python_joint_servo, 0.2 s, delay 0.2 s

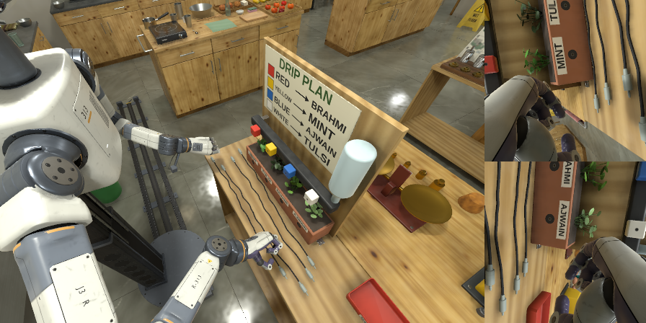R joints 25 70 -73 113 -26 -46 42, 481 -372 143, 52 -56 -64, 74 67 0, 11, tips 17 28 106, 18 66 108, 6 44 74, -10 40 66, -21 39 60. L joints -11 27 -42 119 -41 -63 6, 414 182 127, 46 61 -64, -80 60 -1, 11, tips 17 -28 106, 18 -66 108, 6 -44 74, -10 -40 66, -21 -39 60. Torso joints 924. Base. Camera 342 -554 885, 18 61 -77, 94 -34 -5
right.servo_j([0.435, 1.227, -1.278, 1.975, -0.458, -0.804, 0.740])
right.gripper.move(0.011)
right.move_thumb(0.017, 0.028, 0.106)
right.move_index(0.018, 0.066, 0.108)
right.move_middle(0.006, 0.044, 0.074)
right.move_ring(-0.010, 0.040, 0.066)
right.move_little(-0.021, 0.039, 0.060)
left.servo_j([-0.188, 0.469, -0.727, 2.078, -0.721, -1.099, 0.103])
left.gripper.move(0.011)
left.move_thumb(0.017, -0.028, 0.106)
left.move_index(0.018, -0.066, 0.108)
left.move_middle(0.006, -0.044, 0.074)
left.move_ring(-0.010, -0.040, 0.066)
left.move_little(-0.021, -0.039, 0.060)
torso.move(0.924)
base.move(0.000, 0.000, 0.000)

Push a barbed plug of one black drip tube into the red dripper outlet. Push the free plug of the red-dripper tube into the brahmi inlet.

right.servo_j([0.424, 1.068, -1.253, 1.856, -0.398, -1.016, 0.766])
right.gripper.move(0.012)
right.move_index(0.018, 0.066, 0.107)
right.move_middle(0.006, 0.044, 0.075)
right.move_little(-0.021, 0.039, 0.059)
left.servo_j([-0.171, 0.291, -0.685, 1.924, -0.875, -1.272, 0.241])
left.gripper.move(0.012)
left.move_index(0.018, -0.066, 0.107)
